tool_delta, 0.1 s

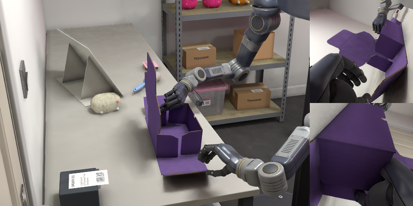R 1 713 1506, -89 37 -28, 23 -18 -96, 0, tips 15 40 123, 17 51 125, 7 45 63, -10 43 56, -22 42 51. L 139 705 1082, -68 63 38, 12 60 -79, 22, tips 15 -30 123, 21 -66 125, 4 -67 125, -12 -69 121, -28 -71 109. Base. Camera 792, -1 41 91, 100 3 0

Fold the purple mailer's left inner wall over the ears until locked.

R506502503499497499500t511530485i507470482m500500500r500500500l500500500 L507508516500500500506t500504501i500497501m500498501r500500500l500500500 B500500500
